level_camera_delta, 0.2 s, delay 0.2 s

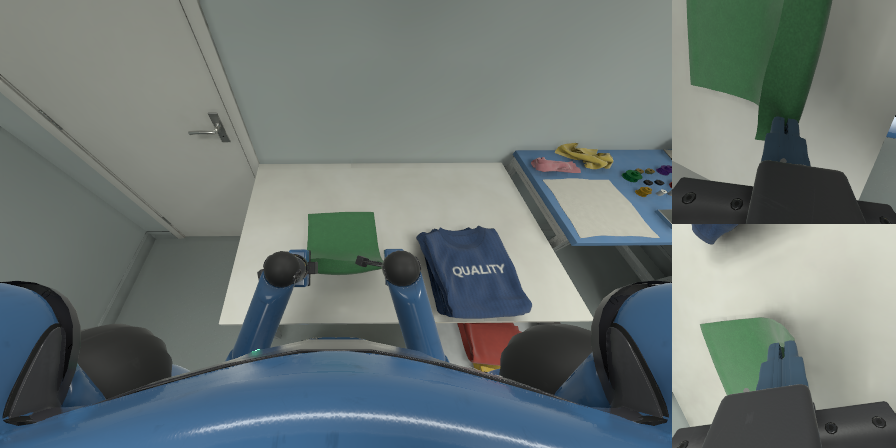R 169 656 264, 14 91 38, 0 38 -92, 4. L -84 654 261, 13 92 38, 0 38 -92, 2. Base. Head 0 57. Camera 1632, 0 84 54, 100 0 0

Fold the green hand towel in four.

R500519472490500500496 L500519472491500500498 B500500500 E501500
